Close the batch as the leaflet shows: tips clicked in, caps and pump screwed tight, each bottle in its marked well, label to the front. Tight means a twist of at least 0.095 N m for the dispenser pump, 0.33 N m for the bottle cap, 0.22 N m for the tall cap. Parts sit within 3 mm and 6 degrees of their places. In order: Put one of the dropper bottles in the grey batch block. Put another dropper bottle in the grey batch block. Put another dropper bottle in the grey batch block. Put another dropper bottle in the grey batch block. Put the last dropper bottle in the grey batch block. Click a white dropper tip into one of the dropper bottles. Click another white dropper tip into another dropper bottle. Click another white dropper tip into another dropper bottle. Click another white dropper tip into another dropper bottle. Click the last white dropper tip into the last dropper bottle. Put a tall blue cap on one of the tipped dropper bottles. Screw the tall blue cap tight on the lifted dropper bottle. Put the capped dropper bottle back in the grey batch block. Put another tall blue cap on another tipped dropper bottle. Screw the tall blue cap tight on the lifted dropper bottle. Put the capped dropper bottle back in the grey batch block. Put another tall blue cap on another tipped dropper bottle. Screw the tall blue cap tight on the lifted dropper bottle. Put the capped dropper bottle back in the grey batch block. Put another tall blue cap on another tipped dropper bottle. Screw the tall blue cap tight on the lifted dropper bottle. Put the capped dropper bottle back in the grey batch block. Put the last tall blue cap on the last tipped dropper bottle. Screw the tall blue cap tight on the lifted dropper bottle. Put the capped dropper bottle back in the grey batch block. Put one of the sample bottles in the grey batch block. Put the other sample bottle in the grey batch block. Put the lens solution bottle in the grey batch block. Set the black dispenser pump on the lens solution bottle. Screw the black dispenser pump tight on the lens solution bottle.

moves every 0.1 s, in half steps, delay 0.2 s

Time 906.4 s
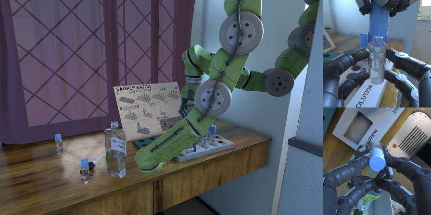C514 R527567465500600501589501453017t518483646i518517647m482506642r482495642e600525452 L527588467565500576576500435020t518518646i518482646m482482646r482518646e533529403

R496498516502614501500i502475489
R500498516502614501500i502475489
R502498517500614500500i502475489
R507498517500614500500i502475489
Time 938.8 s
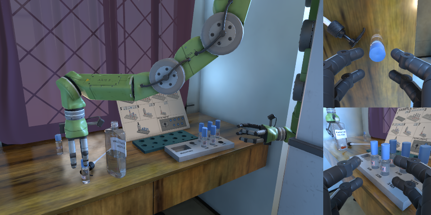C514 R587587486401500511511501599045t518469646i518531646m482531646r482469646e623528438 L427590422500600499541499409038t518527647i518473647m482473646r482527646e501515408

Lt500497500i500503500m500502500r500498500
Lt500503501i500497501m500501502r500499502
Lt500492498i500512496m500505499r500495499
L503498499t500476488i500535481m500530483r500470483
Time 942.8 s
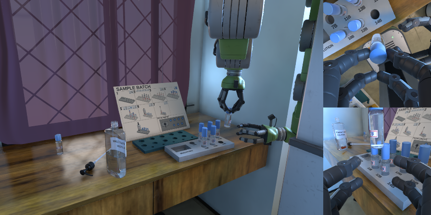C514 R587587486401500511511501599045t518469646i518531646m482531646r482469646e623528438 L574562483499600499600501499018t519518646i518484646m482494643r482506643e547498412

L538540493t500492497i500510496m500502499r500498499
L522524496t500488496i500516493m500509496r500491496
Lt500485494i500520491m500513494r500487494
Li500520491
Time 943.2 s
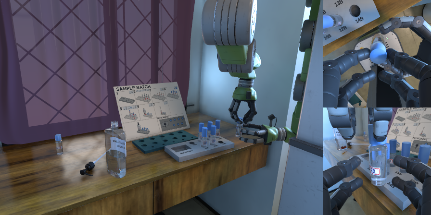C514 R587587486401500511511501599045t518469646i518531646m482531646r482469646e623528438 L586572482499600499600501503019t519519646i518484646m482491644r482510644e550502415

L498498499501500498500t500487495i500519492m500508496r500492496
Lt500488496i500517493m500506497r500493497
L499500497t500489496r500494498
L499500497i500516494m500505498r500495498
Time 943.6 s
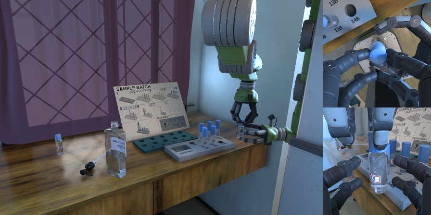C514 R587587486401500511511501599045t518469646i518531646m482531646r482469646e623528438 L587573482500600500600500503018t519518646i518484646m482494642r482506642e551502415

L496500495t500490496i500515494m500504498r500496498
L491498495t500491497i500514495m500503499r500497499
Li500513495m500502499
Lr500498499
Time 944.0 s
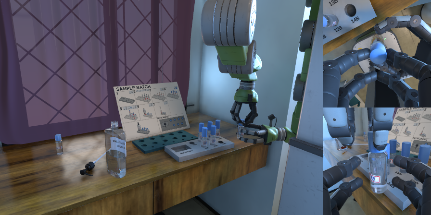C514 R587587486401500511511501599045t518469646i518531646m482531646r482469646e623528438 L586573482500600500600500503018t519518646i518484646m482494643r482506643e550502414

Lt500491497i500512496
Lt500492497i500511496m500502499r500499499
Lm500501499
Lr500499500
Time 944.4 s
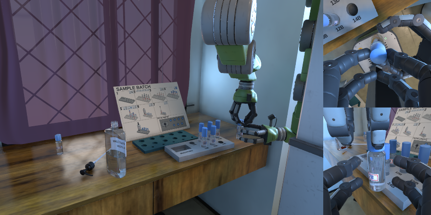C514 R587587486401500511511501599045t518469646i518531646m482531646r482469646e623528438 L586573482500600500600500503018t519518646i518484646m482493643r482507643e550502414

L499500497
L497500496t500490497i500513495m500504499r500496499
Li500514495
L498498499
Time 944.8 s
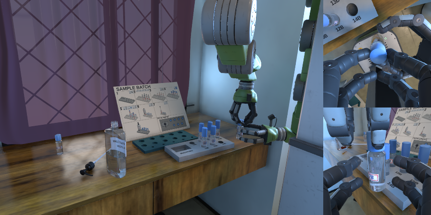C514 R587587486401500511511501599045t518469646i518531646m482531646r482469646e623528438 L586573482500600500600500503019t519518646i518484646m482493643r482507643e550502414

Lt500492497i501512496m500502499r500498499
Lt500493498i501510497m500499500r500501500
Lt500495498i501508497m500498501r500502501
Lt500496498i501507498m500497501r500503501
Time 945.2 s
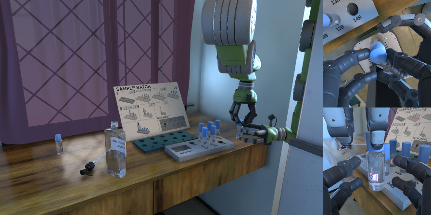C514 R587587486401500511511501599045t518469646i518531646m482531646r482469646e623528438 L585573481500600500600500503018t519518646i518484646m482494643r482507643e550502414

Rt500504500i500495500m500495500r500505500 Lt500487495i501518492m500508496r500492496
Rt500510500i500490500m500489500r500511500 Lt500475488i500534481m500524485r500476485
Rt500511500i500489500m500488500r500512500 Lt500466480i500545468m500535473r500464473
Rt500511500i500489500m500488500r500512500 Lm500533475r500467475
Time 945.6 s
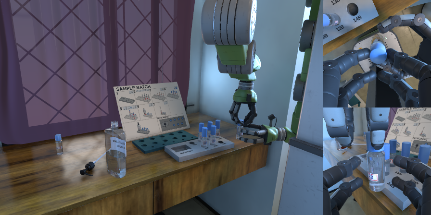C514 R587587486401500511511501599044t518470646i518530646m482530646r482470646e623528438 L585573481500600500600500503019t519518646i518484646m482493643r482508643e550502414

Rm500493500r500507500 Lt500466479i500546467m500534475r500466475
Rt500509497i500487496m500486495r500514495 Lt500466480
Rt500521489i500470484m500468482r500531483
Rt500533480i500456470m500454468r500545469
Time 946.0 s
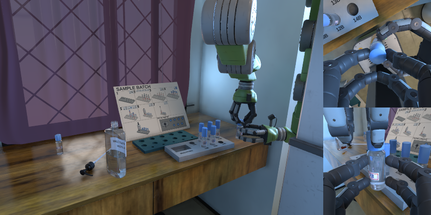C514 R587587486401500511511501599022t518481647i518519647m482520647r482481647e623528438 L585573482500600500600500503016t519516645i518484645m482496641r482505641e550502414

Ri500457470m500455468r500544469
Ri500458471m500456469r500543470
Ri500458472m500456470
Rt500530482
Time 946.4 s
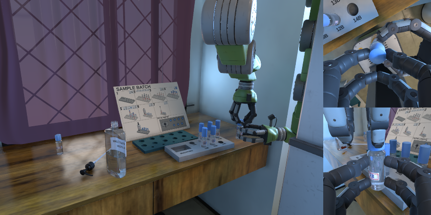C514 R587587486401500511511500599017t518483645i518517645m482517645r482484645e623528438 L585573482500600500600500503016t519516645i518484645m482496641r482505641e550502414

hold
hold
L494500499500542500500t499463476i501551460m500537469r500462469
L488500501500578500500i501551459m500538468r500461468
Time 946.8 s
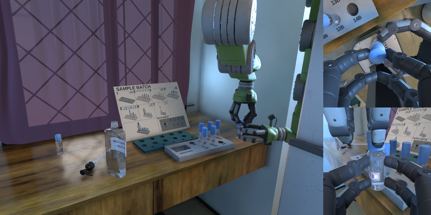C514 R587587486401500511511500599017t518484645i518517645m482517645r482484645e623528438 L585573482500600500600500503016t519516645i518484645m482496641r482505641e550502414

L488500501500562500500t499462475i501552458m500539467r500461467
L496500500500526500500i501552458
Rt500531482i500460474m500458472 L499500497
hold
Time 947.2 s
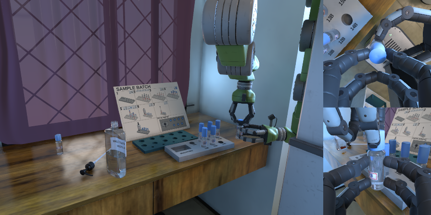C514 R588587486401500512512500599017t518483645i518516644m482516645r482483645e623528438 L584574482500600500595500468016t520516645i518484645m482496641r482505641e549503413

L501498498500500500500t498464477i501550462m500537470r500463470
L504498497500480500500t498469482i501544470m500531478r500469478
L506500497500464500500t498474487i502538478m500525485r500475485
L506500497500472500500t498477489i502534481m500521488r500479488
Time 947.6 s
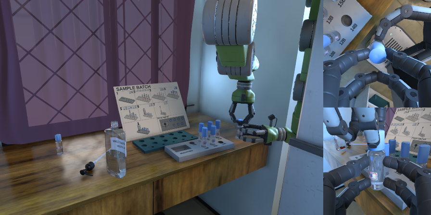C514 R587587486401500512512501599017t518483645i518515644m482516644r482483646e623528438 L583574482500600500594500467016t520516645i518484645m482496641r482505641e549503413

Lt499479491i502532484m500519490r500481490
Lt500481492i502530486m500517491r500483491
Lt500482493i502528487m500515492r500485492
Rt500529484i500463478m500461476r500541473 L499500497500498500500t500486495i502521491m500511494r500488494
